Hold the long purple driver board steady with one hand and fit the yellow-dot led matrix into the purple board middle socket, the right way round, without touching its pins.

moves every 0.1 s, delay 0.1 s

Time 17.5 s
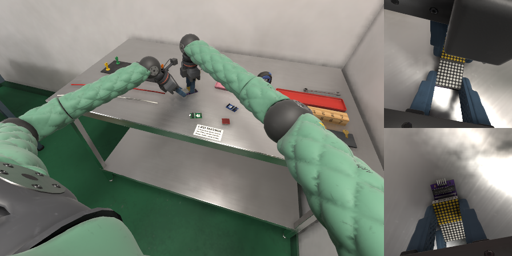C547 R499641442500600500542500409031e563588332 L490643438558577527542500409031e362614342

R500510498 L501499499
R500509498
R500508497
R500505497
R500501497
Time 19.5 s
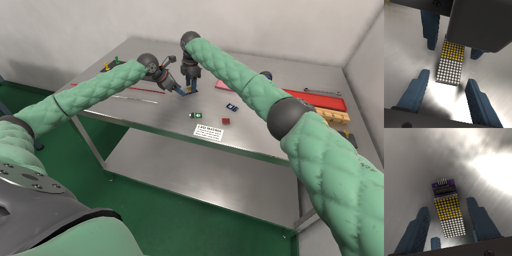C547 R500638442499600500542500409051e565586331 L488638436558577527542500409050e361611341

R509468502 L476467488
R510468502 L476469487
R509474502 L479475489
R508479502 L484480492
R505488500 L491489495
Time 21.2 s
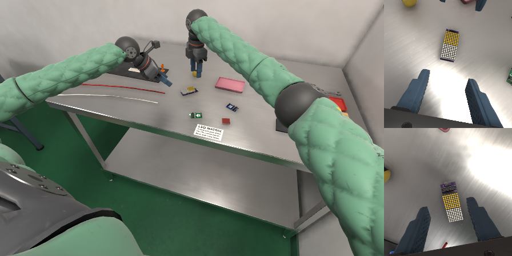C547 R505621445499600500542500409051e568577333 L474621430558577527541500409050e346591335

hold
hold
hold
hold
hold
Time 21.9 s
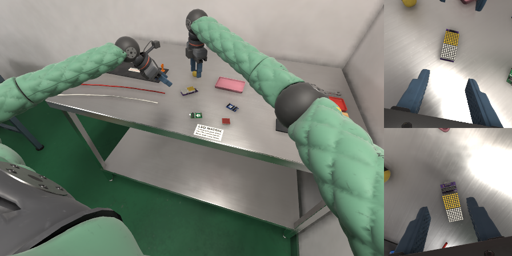C547 R505621445499600500542500409051e568577333 L474621430558577527541500409050e346591335

done
